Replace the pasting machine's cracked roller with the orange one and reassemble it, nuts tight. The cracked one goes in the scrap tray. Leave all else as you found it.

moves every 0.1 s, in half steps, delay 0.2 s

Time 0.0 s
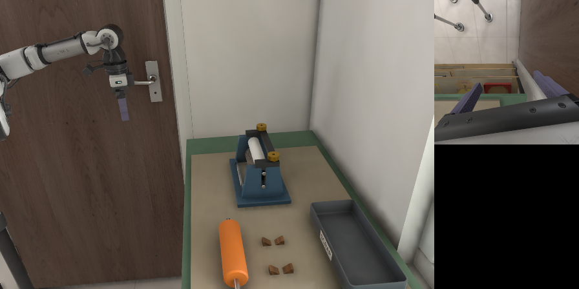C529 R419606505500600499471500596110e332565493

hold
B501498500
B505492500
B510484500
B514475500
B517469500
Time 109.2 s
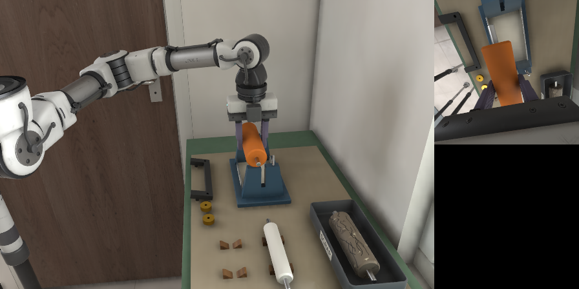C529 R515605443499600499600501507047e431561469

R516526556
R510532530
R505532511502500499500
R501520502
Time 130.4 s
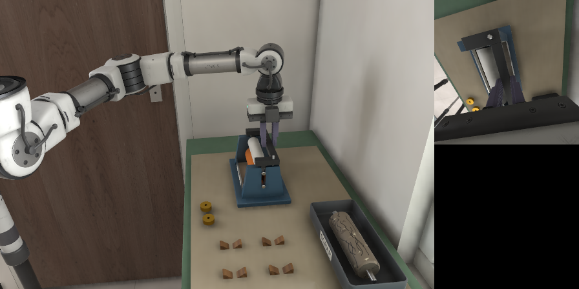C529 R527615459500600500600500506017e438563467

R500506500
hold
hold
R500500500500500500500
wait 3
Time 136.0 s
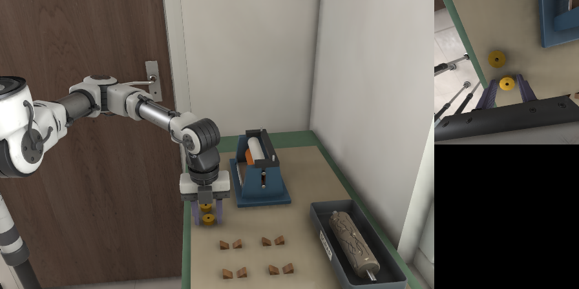C529 R487642416500600500600500504042e416577473

hold
hold
R500486500500486500500
R500470500500468500500e501482502
R500450500500446500500
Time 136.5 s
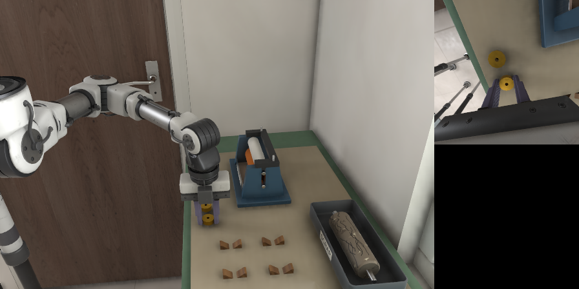C529 R486642416500600500600500504028e416577473

R500434500500426500500
R500420500500412500500
R500414500501404502500e507460501
R502414499498402501500
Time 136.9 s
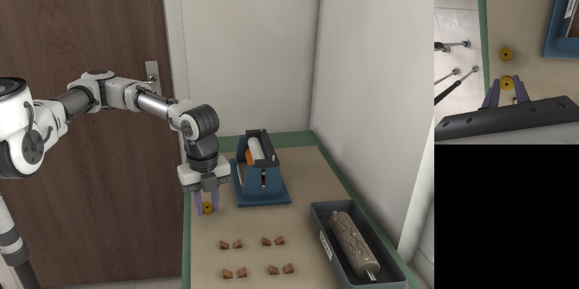C529 R487632416501600500591499542028e416573473

R504420500498402501500e504448498
R513432506498400501500e510446494
R524444512500400500500e512448493
R535460518500402500500
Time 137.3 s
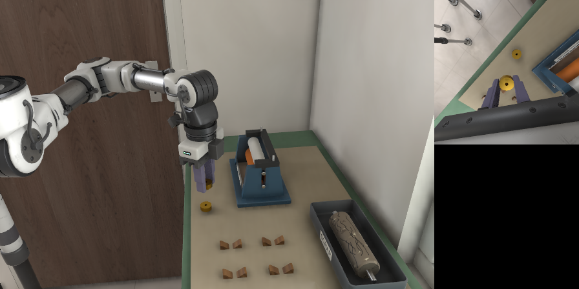C529 R487614416500600500541500591028e417564473

R544472523500402500500
R553484530500400500500e524470490
R558494532499400498500e526474489
R564498535499400498500e532478487
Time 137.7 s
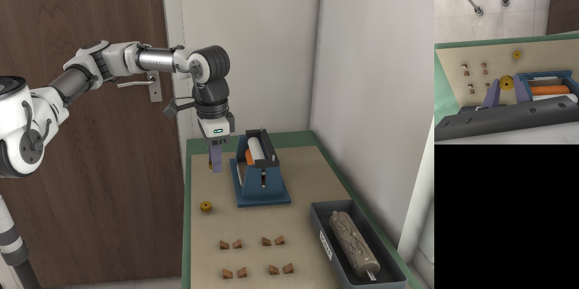C529 R494604420500600500468500595028e421555471

R564498535499402498500e533482486
R564498535501402497500e535484486
R564500535501400497500e537484485
R564500535499400498500e538484482
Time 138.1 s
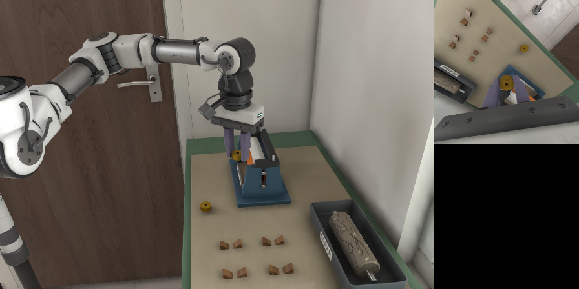C529 R507603427500600500412500548028e427550469

R561498534499404498500
R555498529499416498500
R545500525500430500500
R528508517500452500500
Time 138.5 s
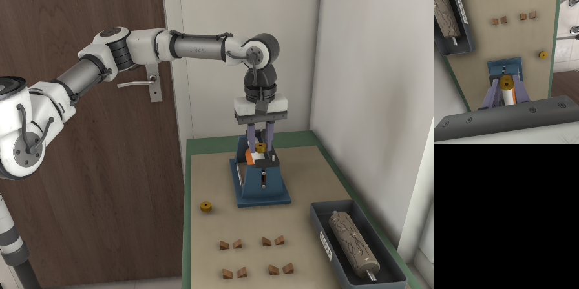C529 R521603434500600500403500476028e436547465

R516516508502474499500e511500495
R506512504501490497500e502498499
hold
R500500500500500500500
